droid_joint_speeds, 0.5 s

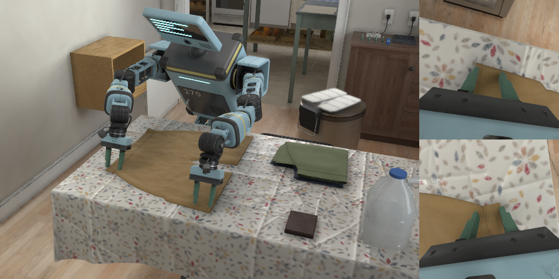R joints 126 0 -96 41 -96 69 -146, 743 -38 769, 33 5 -94, 16 -99 1, 45. L joints 126 28 -98 34 90 -64 17, 784 395 774, 38 7 -92, 17 -99 0, 45. Torso joints 254. Base. Camera 1928 1040 1690, -78 -43 -45, -49 87 2

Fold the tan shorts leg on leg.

[-0.01, 0.00, 0.00, 0.00, -0.01, -0.01, 0.00, 0.59, -0.02, 0.00, 0.00, -0.01, 0.00, 0.01, 0.00, 0.59, 0.000, 0.000, 0.000, 0.000]
